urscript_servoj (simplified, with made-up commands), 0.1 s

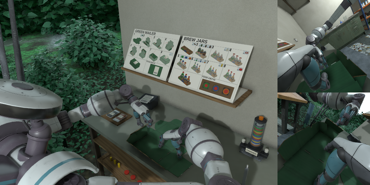R joints 103 48 -82 92 105 -57 -49, 748 -140 21, 1 2 -100, 12 99 2, 119, tips 22 -9 152, 30 130 154, 6 131 154. L joints 87 33 -48 86 110 -76 -60, 745 29 121, -5 -36 -93, 15 92 -37, 26, tips 24 -26 133, 25 -90 135, 8 -54 93. Torso joints 382. Camera -79 -652 918, 67 58 -46, 63 -77 -7
right: servoj([1.8026, 0.8351, -1.4272, 1.6110, 1.8367, -0.9929, -0.8471])
right: rq_move(0)
right: set_thumb([0.022, -0.009, 0.152])
right: set_index([0.030, 0.130, 0.154])
right: set_middle([0.006, 0.131, 0.154])
left: servoj([1.5244, 0.5784, -0.8464, 1.5004, 1.9176, -1.3237, -1.0435])
left: rq_move(200)
left: set_thumb([0.024, -0.026, 0.133])
left: set_index([0.025, -0.090, 0.135])
left: set_middle([0.008, -0.054, 0.093])
set_torso([0.382])

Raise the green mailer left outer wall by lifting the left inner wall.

right: servoj([1.8108, 0.8140, -1.4543, 1.5955, 1.8012, -1.0064, -0.8123])
right: set_thumb([0.022, -0.008, 0.152])
right: set_middle([0.002, 0.134, 0.155])
left: servoj([1.5548, 0.5741, -0.8548, 1.4368, 1.8870, -1.3564, -1.0828])
left: set_thumb([0.023, -0.026, 0.133])
left: set_index([0.024, -0.090, 0.136])
